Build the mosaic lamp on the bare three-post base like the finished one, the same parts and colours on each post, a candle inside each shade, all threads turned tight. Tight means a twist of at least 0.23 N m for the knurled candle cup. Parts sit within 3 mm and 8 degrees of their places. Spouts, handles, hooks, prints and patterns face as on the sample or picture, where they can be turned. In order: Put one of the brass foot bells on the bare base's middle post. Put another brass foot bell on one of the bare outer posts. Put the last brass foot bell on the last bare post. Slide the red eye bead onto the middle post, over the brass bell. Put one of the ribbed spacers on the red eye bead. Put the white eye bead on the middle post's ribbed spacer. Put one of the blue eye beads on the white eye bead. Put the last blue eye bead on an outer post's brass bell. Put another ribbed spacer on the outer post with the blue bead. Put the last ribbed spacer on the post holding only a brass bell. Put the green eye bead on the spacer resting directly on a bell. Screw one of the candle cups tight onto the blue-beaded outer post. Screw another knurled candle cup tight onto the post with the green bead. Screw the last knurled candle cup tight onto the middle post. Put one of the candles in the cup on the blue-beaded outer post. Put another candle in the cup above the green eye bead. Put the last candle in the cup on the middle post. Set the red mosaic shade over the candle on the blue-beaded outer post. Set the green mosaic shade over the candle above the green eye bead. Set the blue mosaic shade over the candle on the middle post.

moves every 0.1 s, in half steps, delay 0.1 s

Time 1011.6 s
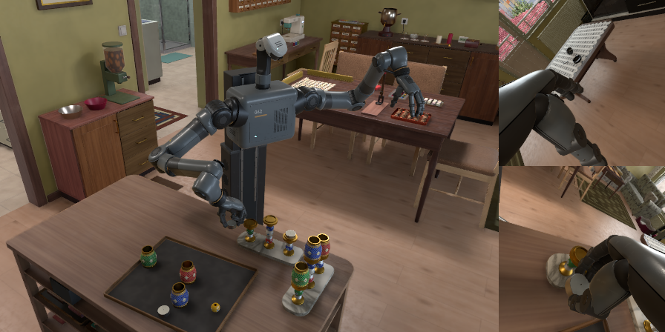C529 R490721540499600499587502548030t516523623i526570624m506569625r487542557e418686596 L665641632500600499452500588096t517513622i529394623m506393625r482393621e636661710

R558476534500464500500
R553482533500466500500t501510498r500501500
R547490531501470498500t501511498i500495499m500494498
R534500525501482498500t501512498i500494499m500493498
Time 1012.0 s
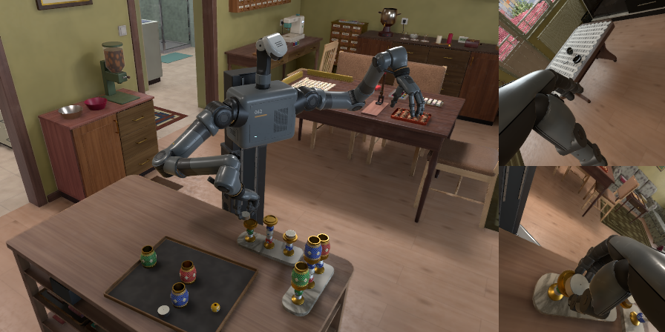C529 R504716548499600499570501572030t516523623i526570624m506569625r486543557e425686585 L666641632500600499452500588096t517513622i529394623m506393625r482393621e636661710

R520508516500492500500
R509506508
R503502503
hold
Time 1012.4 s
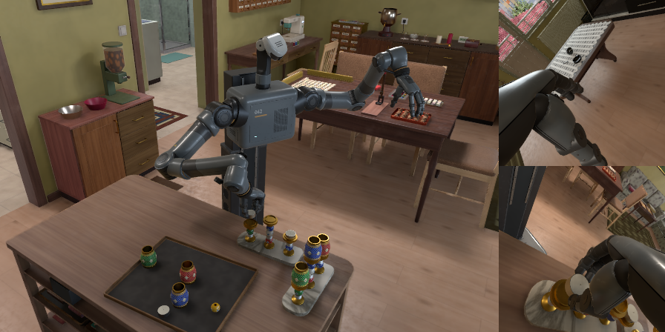C529 R506717550499600499567501574030t516523623i526570625m506569625r486543557e427687584 L665641632500600499452500588096t517513622i529394623m506393625r482393621e636661710

hold
R500502500
R500508500501500498500
R498512499
R498512499
R498510499
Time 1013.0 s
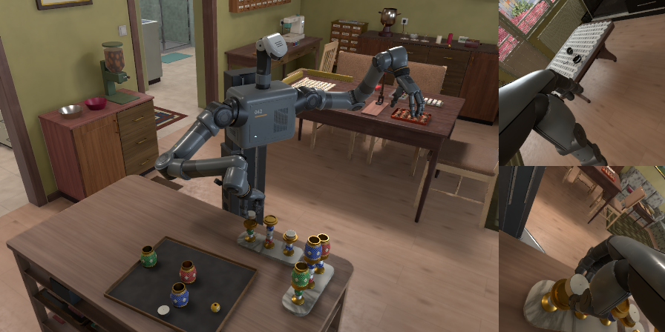C529 R506719550500600499567500574030t516523623i526570625m506569625r486543557e427688585 L666641632500600499452500588096t517513622i529394623m506393625r482393621e636661710

R498510499
R500512500
R500512500
R500510500
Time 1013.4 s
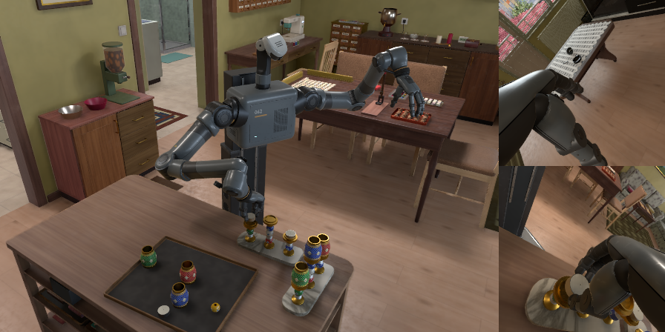C529 R506722550500600500567500574030t516523623i526570625m506569625r486543557e427688585 L666641632500600499452500588096t517513622i529394623m506393625r482393621e636661710

R500510500
R500510500
R500510500
R500512500
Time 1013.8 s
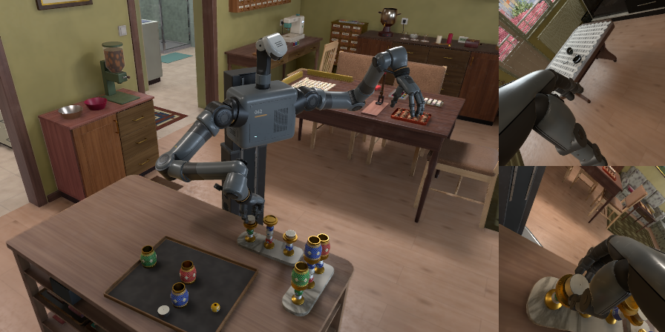C529 R506724550500600499567500574030t516523623i526570625m506569625r486543557e427689586 L666641632500600499452500588096t517513622i529394623m506393625r482393621e636661710

R500512500
R500508500
R500500500
R498498499
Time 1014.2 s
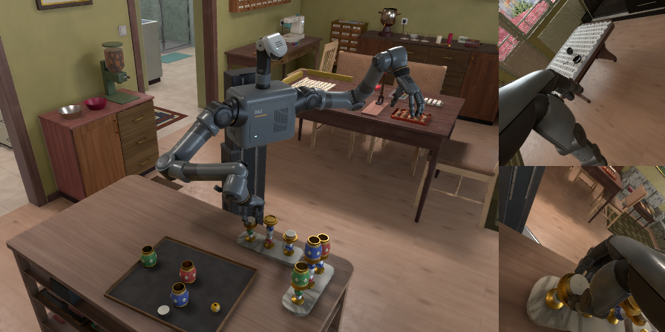C529 R506725550500600499567500574030t516523623i526570625m506568624r486543557e427689586 L666641632500600499452500588096t517513622i529394623m506393625r482393621e636661710

hold
hold
hold
hold
R500502500t501507499i500497500m500496499
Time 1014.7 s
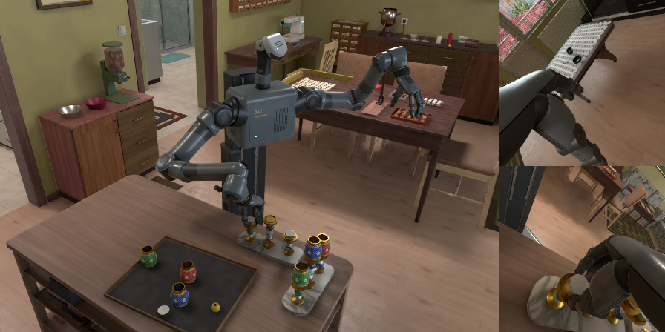C529 R506725550500600499567500574030t516523623i526570625m506568625r486543557e427689586 L666641632500600499452500588096t517513622i529394623m506393625r482393621e636661710

R500504500t500501500i500499500m500499500
Rt500499500i500501500m500501500
R500500500t500499500i500502500m500502500
R500484497t500499500i500503500m500503500
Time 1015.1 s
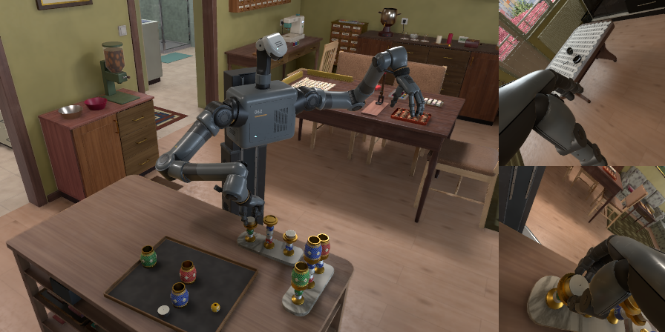C529 R506725550500600499567500574032t516521624i526571625m506569624r486543557e427689586 L666641632500600499452500588096t517513622i529394623m506393625r482393621e636661710

R496468492500502500500t500498500i500503500m500504500
R488466470500508500500t500494500i501506500m500508500r500499503
R477472445500518500500t500496500r500499505
R472482433500528500500m500504500r500499505
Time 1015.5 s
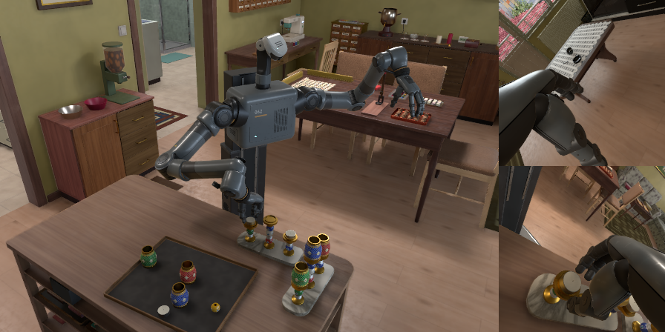C529 R504719544500600499572500569044t516517624i526577625m506577625r487542559e427687584 L666641632500600499452500588096t517513622i529394623m506393625r482393621e636661710

R470490429500534500500i500501500r500499505
R467494429500536500500r500499505
R465494433500538500500r500499504
R463496434500538500500
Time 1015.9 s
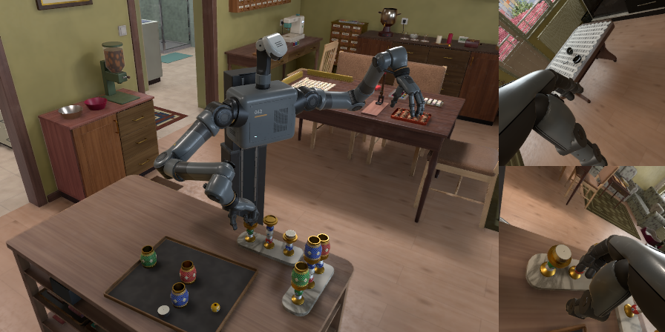C529 R497717528500600500588500547045t516516624i526578625m506578625r487541565e426685583 L666641632500600499452500588096t517513622i529394623m506393625r482393621e636661710

R462500433499538502500
R461502434499538502500t501500500
R459502436498536499500
R458502438498536499500
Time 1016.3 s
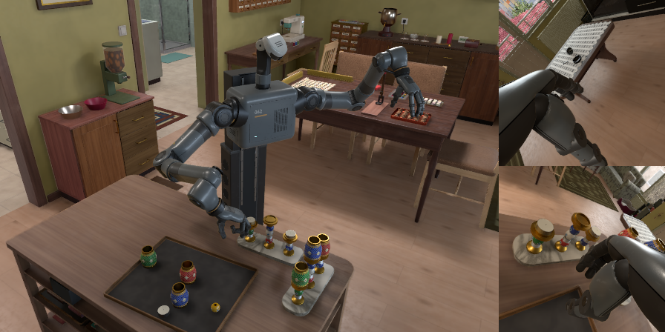C529 R489717516500600500597500524045t517516624i526578625m506578625r487541566e426684583 L666641632500600499452500588096t517513622i529394623m506393625r482393621e636661710

R457502439499536502500
R457504439499538502500
R455506441499538502500
R453508441500536500500
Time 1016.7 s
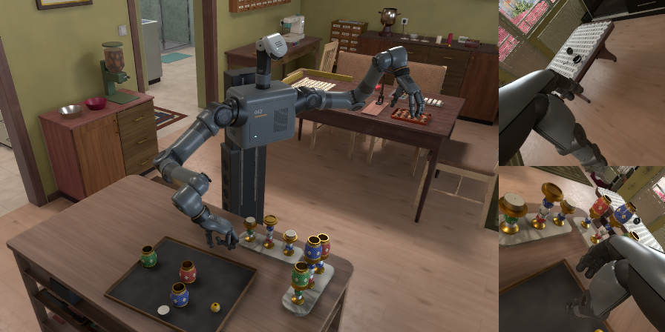C529 R478718500500600500600500492045t517516624i526578625m506578625r487541566e426683582 L666641632500600499452500588096t517513622i529394623m506393625r482393621e636661710

R451508442500536500500
R450508444499538502500
R450508444497538500500
R449510446497536500500
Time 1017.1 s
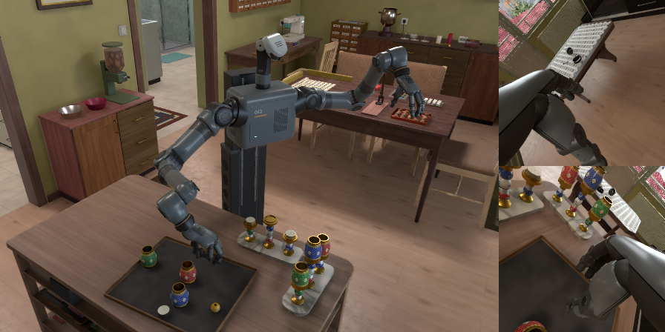C529 R469719489500600500595500468045t517516624i526578625m506578625r487541566e427682580 L666641632500600499452500588096t517513622i529394623m506393625r482393621e636661710

R448514447499536502500
R446516449499538502500
R448516450500538500500
R447520451500536500500
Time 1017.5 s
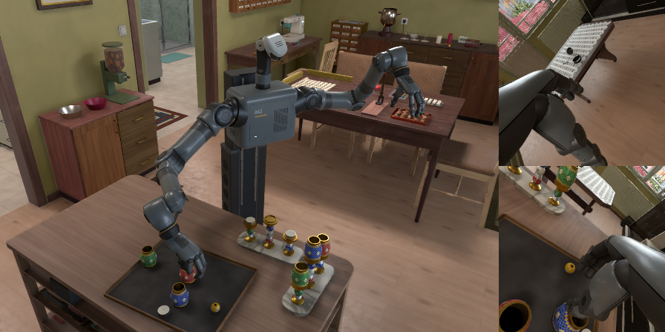C529 R456723476500600500580500439045t517516624i526578625m506578625r487541566e429681577 L665641632500600499452500588096t517513622i529394623m506393625r482393621e636661710

R445522453499536502500
R446528456499538502500
R449532458499538502500
R457538465499534502500
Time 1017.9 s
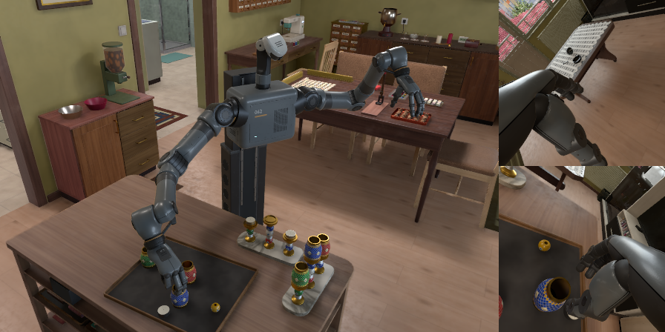C529 R443729466500600500559500419045t517516624i526578625m506578625r487541566e433680573 L665641632500600499452500588096t517513622i529394623m506393625r482393621e636661710

R464540471499528502500
R477540481499518502500
R489534491
R497520497
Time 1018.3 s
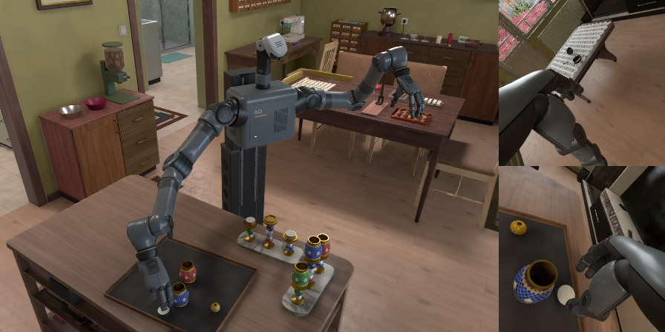C529 R438736462500600500547500412045t517516624i526578625m506578625r487541566e437681570 L666641632500600499452500588096t517513622i529394623m506393625r482393621e636661710

R498504499500500500500
hold
hold
R502508501
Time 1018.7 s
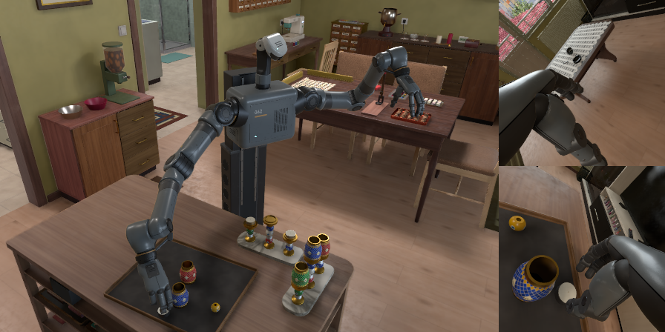C529 R438737462500600500547500412045t517516624i526578625m506578625r487541566e439681569 L666641632500600499452500588096t517513622i529394623m506393625r482393621e636661710

R500516500499500502500
R500526500
R500532500
R500530500
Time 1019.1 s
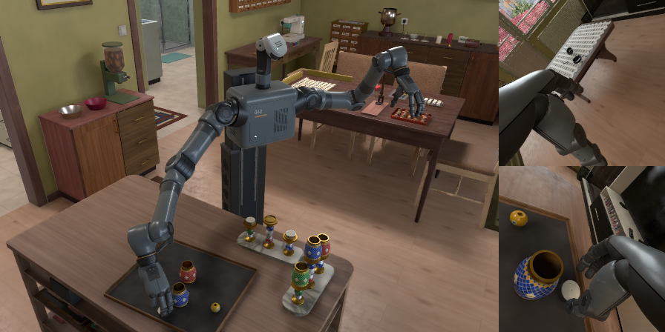C529 R437742462499600500547500412045t517516624i526578625m506578625r487541566e440681569 L665641632500600499452500588096t517513622i529394623m506393625r482393621e636661710

R500518500
R500510500
hold
hold
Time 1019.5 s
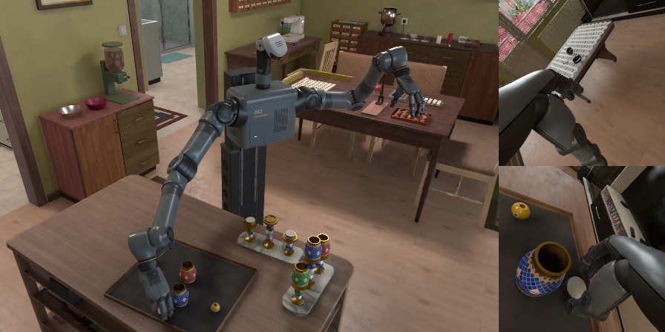C529 R438746462499600499547500412045t517516624i526578625m506578625r487541566e442682568 L666641632500600499452500588096t517513622i529394623m506393625r482393621e636661710

hold
R497500503
R498500506
R495500509
R495502509
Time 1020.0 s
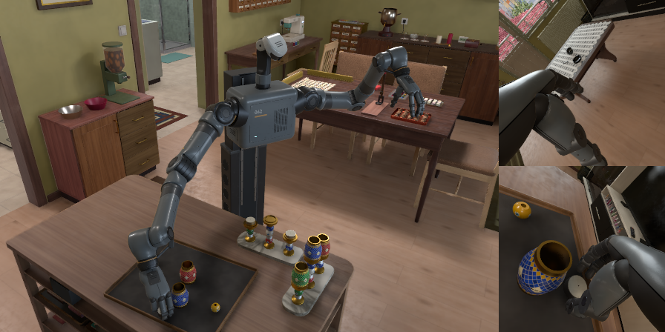C529 R437746463499600500547500412045t517516624i526578625m506578625r487541566e441683569 L666641632500600499452500588096t517513622i529394623m506393625r482393621e636661710

R495504509
R497506507
R497506507
R497506507
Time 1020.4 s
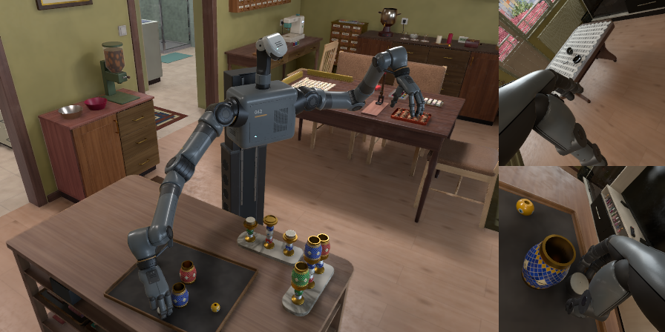C529 R436747465499600499547500412045t517516624i526578625m506578625r487541566e439684571 L666641632500600499452500588096t517513622i529394623m506393625r482393621e636661710

R495504509
R495500509
R494498511
R495498509
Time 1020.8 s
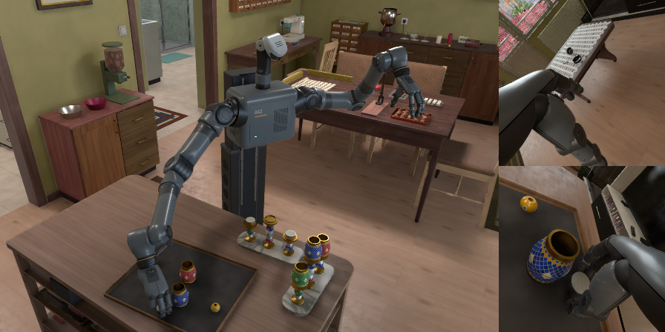C529 R435747467499600499547500412045t517516624i526578625m506578625r487541566e437685573 L666641632500600499452500588096t517513622i529394623m506393625r482393621e636661710

R495500509
R495500509
hold
R500500497
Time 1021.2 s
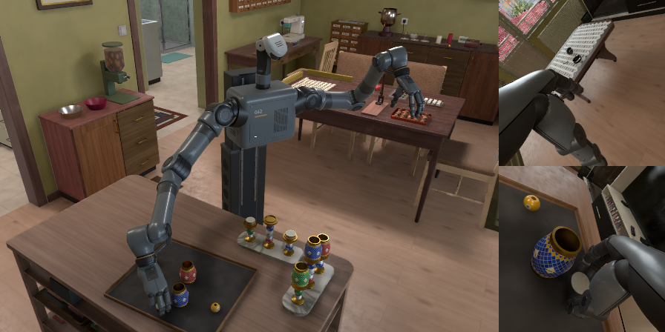C529 R434747468499600499547500412045t517516624i526578625m506578625r487541566e435686575 L666641632500600499452500588096t517513622i529394623m506393625r482393621e636661710

R503500493
R504500495
hold
hold
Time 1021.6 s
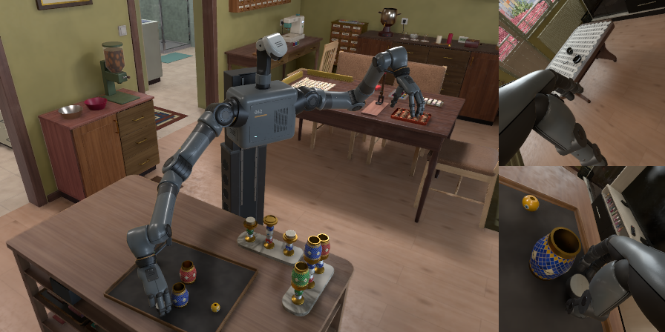C529 R435747467499600500547500412045t517516624i526578625m506578625r487541566e436686574 L666641632500600499452500588096t517513622i529394623m506393625r482393621e636661710

R500500497t500501500i500499500m500499500
R502502494t500505500i500495500m500495500
Rm500495500
Rt500505500i499494500m500495500
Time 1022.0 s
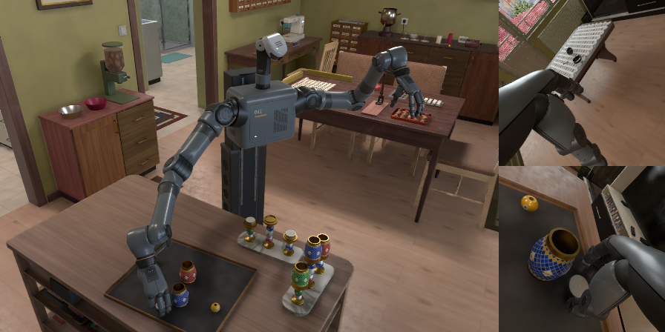C529 R435747467499600499547500412040t517518624i526575625m506575625r487541566e437685573 L665641632500600499452500588096t517513622i529394623m506393625r482393621e636661710

Rt500504500i499494500m500495500
Rt500504500i499494500m500495500
Rt500499500i500499500m500495500
Rt500502500i500498500m500499500
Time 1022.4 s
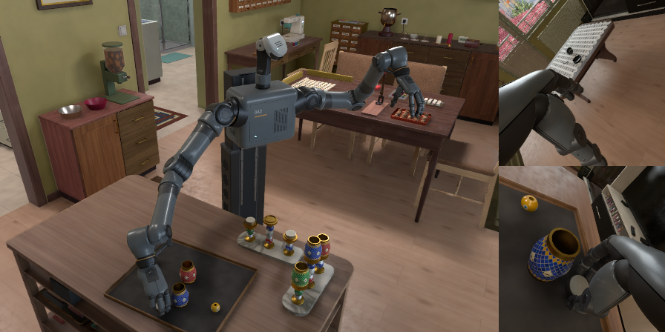C529 R435747467499600499547500412032t517521624i526570625m506569625r487541566e437685573 L665641632500600499452500588096t517513622i529394623m506393625r482393621e636661710

Rt500507499i500496499m500498499
R500498500t501512498i500494499m500497499r500500497
R500484500t501510498i500495499
R498466499t501511498i500494499m500495499r500500497
R499442502t501510498m500495498r500500497
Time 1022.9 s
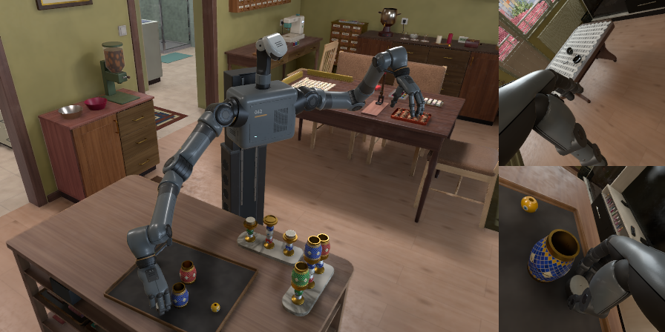C529 R435745467499600499547500412030t517522624i526569625m506569625r487541564e435685574 L665641632500600499452500588096t517513622i529394623m506393625r482393621e636661710

R503420503500498497500
R512406507500492497500i499493498r500500497e467472509
R522402510500486500500t501511498r500500497
R534406515502482501500t501512497
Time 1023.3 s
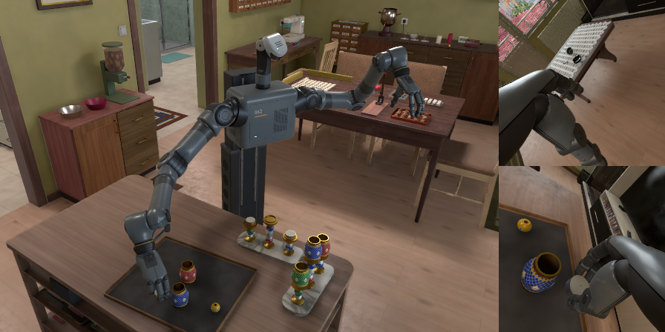C529 R436730467500600499549499413030t517522624i525569625m506569624r487541561e430681576 L665641632500600499452500588096t517513622i529394623m506393625r482393621e636661710

R548412521501480498500t501514497m500495498r500501497
R560422528501480498500
R569432533500480500500i499493498
R575442538500480500500r500501499
